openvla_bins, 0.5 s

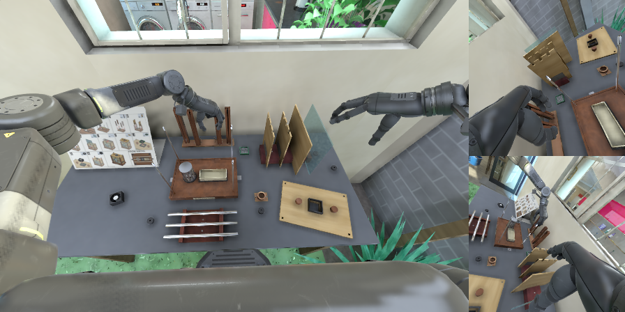R 331 -71 466, -17 48 86, -82 -55 14, 96, tips 15 -12 123, 21 106 124, 4 106 125, -13 107 122, -28 104 102. L -94 -116 672, -1 58 81, -96 22 -17, 39, tips 15 -20 124, 24 -74 125, 6 -74 125, -10 -40 66, -21 -39 59. Base. Head -2 54. Camera 711, 0 -58 -81

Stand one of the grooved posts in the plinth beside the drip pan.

128 128 128 128 128 128 255 128 128 128 128 128 128 128 128 128 128 128 128 128 128 128 131 95 129 129 89 70 102 128 128 128 128 128 128 128 128 128 128 128 128 128 128 128 128 128 128 128 128
